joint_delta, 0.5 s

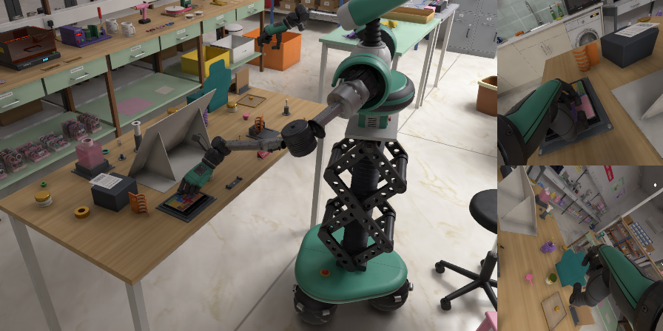R joints 100 85 -81 121 79 -52 11, 498 -283 340, 33 -4 -94, 84 47 27, 24, tips 16 20 106, 17 74 108, 6 43 74, -10 40 66, -22 39 60. L joints 55 54 -73 74 20 -65 123, 591 470 18, 37 4 -93, -23 -96 -13, 5, tips 18 -33 106, 19 -59 109, 7 -45 63, -10 -42 56, -22 -42 51. Torso joints 312. Base. Camera -55 1709 1004, 26 -81 -53, -95 -30 0

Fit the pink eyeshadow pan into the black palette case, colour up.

R500500500500500500500501t500500500m500500500l500500500 L500504500508506497491495t500494497i501509495m500500500r500500500l501500500
